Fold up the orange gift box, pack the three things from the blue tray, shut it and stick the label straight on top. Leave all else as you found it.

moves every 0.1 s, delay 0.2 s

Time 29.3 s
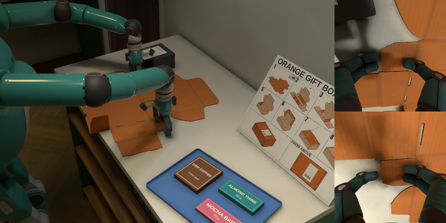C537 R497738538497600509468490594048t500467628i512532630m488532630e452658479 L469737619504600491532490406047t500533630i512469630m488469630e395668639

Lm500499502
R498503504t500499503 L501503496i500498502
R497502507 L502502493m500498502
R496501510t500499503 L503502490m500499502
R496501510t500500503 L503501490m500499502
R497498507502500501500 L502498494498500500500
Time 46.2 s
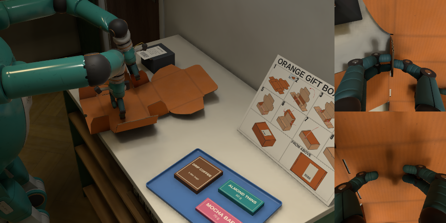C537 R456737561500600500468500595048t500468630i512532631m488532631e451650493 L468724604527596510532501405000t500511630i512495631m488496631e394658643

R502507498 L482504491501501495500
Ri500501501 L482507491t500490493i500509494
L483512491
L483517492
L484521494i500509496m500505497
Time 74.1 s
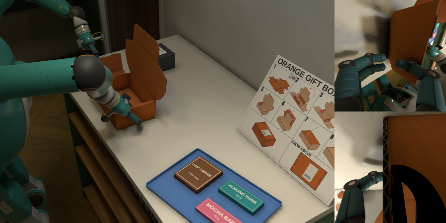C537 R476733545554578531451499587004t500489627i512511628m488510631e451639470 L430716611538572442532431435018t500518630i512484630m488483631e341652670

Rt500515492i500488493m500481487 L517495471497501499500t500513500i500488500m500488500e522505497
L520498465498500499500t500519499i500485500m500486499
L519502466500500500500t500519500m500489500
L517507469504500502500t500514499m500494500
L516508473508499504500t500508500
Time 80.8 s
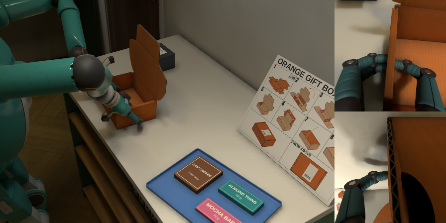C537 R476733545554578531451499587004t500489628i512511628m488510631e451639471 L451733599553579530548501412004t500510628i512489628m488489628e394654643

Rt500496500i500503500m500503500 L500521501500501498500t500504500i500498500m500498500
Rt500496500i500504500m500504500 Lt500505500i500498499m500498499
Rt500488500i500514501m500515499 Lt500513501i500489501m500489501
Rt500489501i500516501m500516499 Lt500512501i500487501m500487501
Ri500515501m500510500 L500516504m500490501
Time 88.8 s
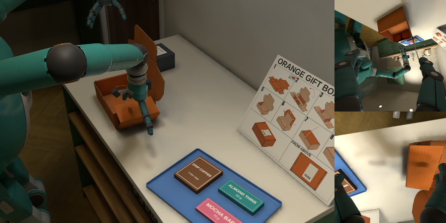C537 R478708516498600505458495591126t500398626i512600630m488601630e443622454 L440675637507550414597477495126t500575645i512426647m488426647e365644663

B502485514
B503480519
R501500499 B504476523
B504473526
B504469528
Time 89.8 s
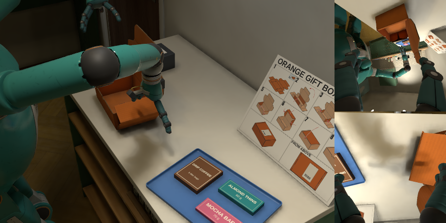C537 R490708515497600504445495583126t500398626i512600630m488601630e465622449 L434675629520550416597477510126t500575645i512426647m488426647e356644644

B505465533
B505467531
B505470529
B504473526
B503477522
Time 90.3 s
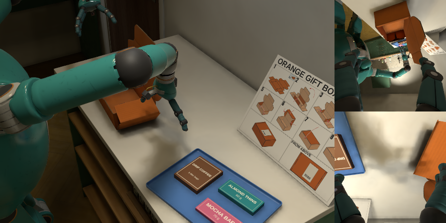C537 R501708517497600504434495575126t500398626i512600630m488601630e486622448 L430675622532550419595477523126t500575645i512426647m488426647e351644624

B503481518
B502486513
B501491508
B500496504
hold
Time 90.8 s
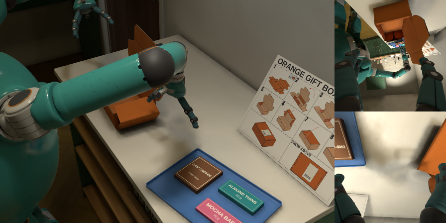C537 R506708518496600504429495570126t500398626i512600630m488601630e496622448 L428675618537550422593478530126t500575645i512426647m488426647e349644616

hold
hold
hold
hold
hold
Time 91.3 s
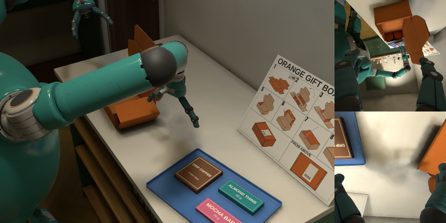C537 R506708519496600504428495570126t500398626i512600630m488601630e496622448 L428675618538550422593477530126t500575645i512426647m488426647e349644616

hold
R510502476499501499500t500506506i500492505m500492505 Lt500492500i500507500m500507500
R521505452499502499500t500512510i500487508m500487508 Lt500487500i500512500m500512500
R526506442499502499500t500512510i500487508m500487508e498503453 L500499499t500488500i500511500m500511500
R525506442499503499500t500513509i500489507m500489507e495503456 Lt500491500i500510499m500510499
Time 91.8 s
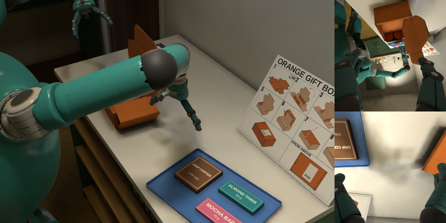C537 R511709509497600503429496571126t500403631i512594634m488594634e496623439 L428675618538550422593478530118t500568646i512433647m488433647e349644616

R525506444499503499500t500511508i500488508m500488508e492503456 L500499500t500494500i500511500m500511500
R524507446498502499500t500511507i500489507m500489507 Lt500494500i500511500m500511500
R520511455498502499500t500510506i500489506m500489506 Lt500494500i500512500m500512500
R514514467t500510504i500488503m500489503 L500500500t500494500i500511500m500511500
R508510482499501499500t500508503i500489502m500489502 Lt500493500i500511500m500511500
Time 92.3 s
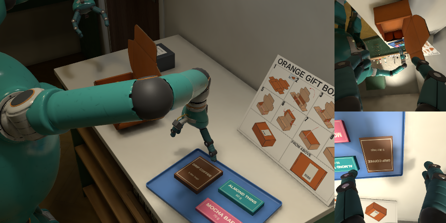C537 R524713479499600501433499574126t500421643i512577645m488577645e492626418 L428675618538550422593477530089t500556646i512450647m488450647e349644616

Rt500506501i500494501m500493501 Lt500492500i500512500m500512500
Rt500505500i500495500m500494500 Lt500491500i500512500m500512500
Rt500504500 Lt500491500i500512500m500512500
Rt500503500 Lt500491500i500512500m500512500
Rt500503500 Lt500489500i500505500m500505500
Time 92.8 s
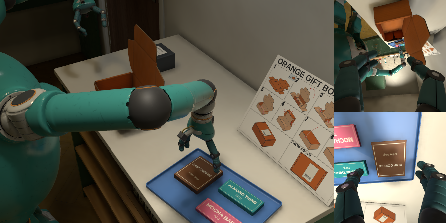C537 R526716475500600500433500574115t500432646i512564647m488564647e492627415 L428675618538550422593477530060t500544646i512467647m488467647e349644616

Rt500506501i500495501m500495501 L500499500t500488500i500506500m500506500
R500499500t500502500i500501500m500501500 Lt500488500
Ri500501500m500501500 Lt500497499i500504499m500504499
Lt500487496i500512497m500512497
Lt500497499i500502499m500502499
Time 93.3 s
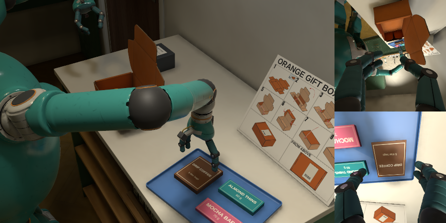C537 R526715474500600500433500574110t500436646i512563647m488563647e492627415 L428675618538550422593478530035t500529646i512476647m488476647e349644616

Lt500486497i500509498m500509498
Rt500499500i500501500m500501500 Lt500478492i500514495m500514495
Rt500496500i500504500m500504500 Lt500474488i500519492m500519492
Rt500493500i500507500m500507500 Lt500481491i500513494m500513494
Rt500491500i500508500m500509500 Lt500492497i500506498m500506498
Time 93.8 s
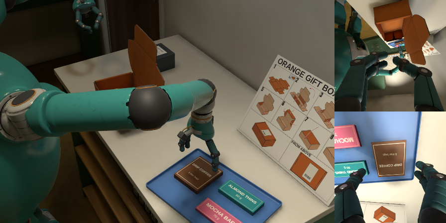C537 R526715474500600500433500574113t500434646i512565647m488565647e492627415 L428675618538550422593478530000t500504637i512494641m488493641e349644616

Ri500506500 Lt500496499i500503499m500504499
hold
Ri500501500m500501500 Lt500496498i500504498
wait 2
Lt500520509i500485506m500485506
Lt500523509i500482506m500482506
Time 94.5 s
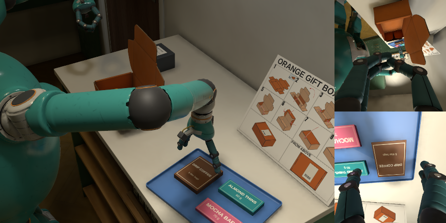C537 R526715474500600500433500574126t500425646i512574647m488574646e492627415 L428675618538550422593478530000t500502637i512495641m488495641e349644616

Lt500520507
Rt500501500i500499500m500498500
R492497510503501502500t500510500i500490500m500490500 L503507498m500497500
R480494523507503504500t500511500i500488500m500488500 L507518495
R474493530509504506500t500510499i500489499m500489499e500496503 L509524493
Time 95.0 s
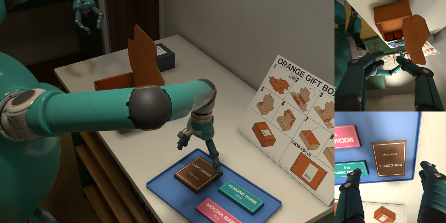C537 R525715475500600500433499575126t500426646i512573647m488572647e492627415 L428675618538550422593477530029t500524646i512478647m488478647e349644616

R473492531509505507500t500508499i500490499m500489499e500496503 L510525494
R473492530509505507500t500507500i500489500m500488500e501498505 L510525494
R474493529509505506500t500506500i500488500m500487500e501499504 L510524493
R475495528509505506500t500506500i500488499m500487498e501499503 L510525493500500500500
R476497527509504506500t500507499i500488494m500487492e502501505 L510525493
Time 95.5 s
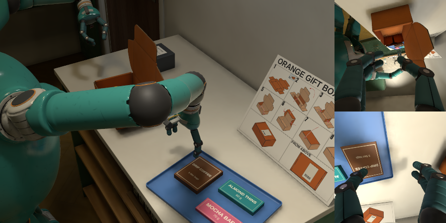C537 R513711490490598515440482578097t500441646i512555646m488555646e492626417 L433686615537550422593478530030t500524646i512477647m488477647e352649616

R478498526508503505500t500508500i500488489m500487487 L510523494
R480501522507503505500t500509499i500489486m500493491 L510523494
R481503520507503505500t500509495i500496493m500496493 L508524494
R483502520506503504500t500510492i500497495m500498496 L506520495
R483502520506504504500t500510488 L504518495
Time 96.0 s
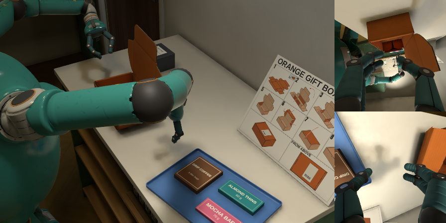C537 R499710506482593532449463578063t500453645i512534634m488534635e494627420 L439701611537550422593478530030t500524646i512477647m488477647e357657616

R482503520507504505500t500505493m500499498e503501508 L503518495
R482503519507503504500t500503495i500500499 L503517495
R482502519506503504500t500502496 L503516495500501500500
R482502520506503504500t500504499i500498499m500498499 L502515496
R482504520506503504500t500498502i500500499m500501500 L502516496
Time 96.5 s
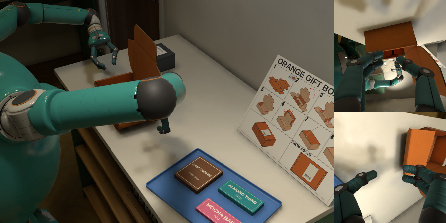C537 R489712517477587544457450576050t500465633i512532631m488532631e495628425 L441711608537550422593478530030t500524646i512477647m488477647e359662615

R482503520506503504500t500500498m500501500 L502516495
R483502520506503504500i500501500 L502515496
R488502514505502503500e502502510 L501510497
R495501505t500501499
L500501499
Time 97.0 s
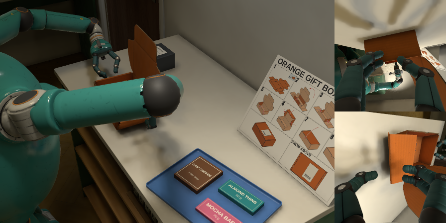C537 R480713528474580554465440572049t500466630i512532630m488532630e497630431 L442719606537550422593478529030t500524646i512477647m488477647e361666614

hold
hold
L500499501
R499502503 L501500500
R496511510 L502503497
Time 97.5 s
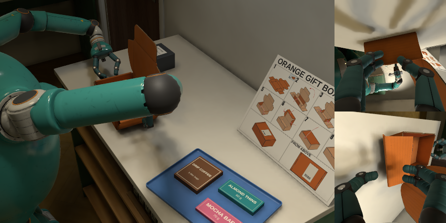C537 R479713529474579556466438571048t500467629i512532630m488532630e497630431 L442720606537550422593478529030t500524646i512477647m488477647e361666614

R494518517 L503506494
R492517519 L504507493
R492512519499500500500 L504506492
R491507519e499494530 L504506492
R492503518498500499500e496490530 L503506494
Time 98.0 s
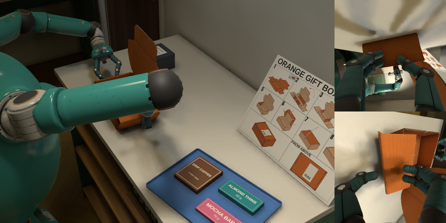C537 R476720536474579555466439571048t500467629i512532630m488532630e499632443 L444722603537550422593478529030t500524646i512477647m488477647e362668614

R492502517497500498500e495490528 L502503496
R493501517497501498500
R492503515496500498500
R493500514496500498500
R496500508
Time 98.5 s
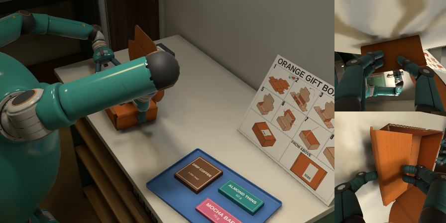C537 R472722545476582552465443574048t500467629i512532630m488532630e496627459 L445724601537550422593478530030t500524646i512477647m488477647e362669614

hold
Lt500501500
hold
R500502501499500499500t500501501i500495500m500495500
R500506502494500497500
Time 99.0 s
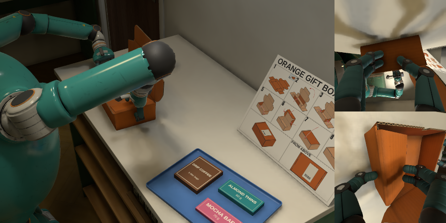C537 R470722548477584549464446576049t500466629i512532630m488532630e495626462 L445724602537550422593478530029t500523645i512477647m488477647e362669614

R499510502489500495500t500500501i500495500m500495500
R499512501486500494500i500495500m500495500
R500513501485500491500i500495500m500501500
R500513500486501486500i500495500m500501500 Lt500501500
R500513499488501481500t500505499i500498499m500497499e464481546
